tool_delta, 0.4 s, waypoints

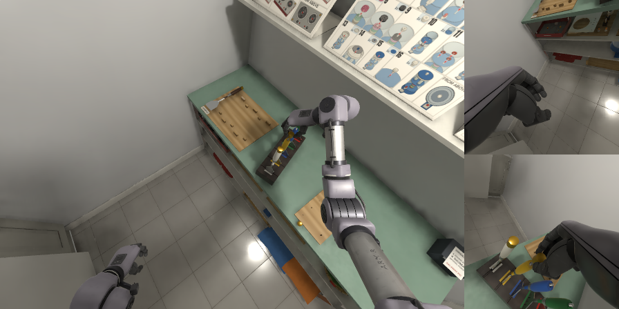R 247 638 406, 0 100 0, -92 0 40, 17, tips 15 29 124, 22 60 125, 5 62 125, -12 43 56, -28 40 51. L -339 779 -64, 3 98 -21, 7 -21 -98, 26, tips 15 -26 124, 22 -68 126, 5 -68 126, -11 -40 66, -27 -38 59. Base. Camera 993, 0 90 44, 100 0 0

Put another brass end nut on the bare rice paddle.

R500500516500500500485t501512497i499493498m500496498r500500500l500500500 L500500500500500500501t500500500i500500500m500500500r500500500l500500499 B500500500
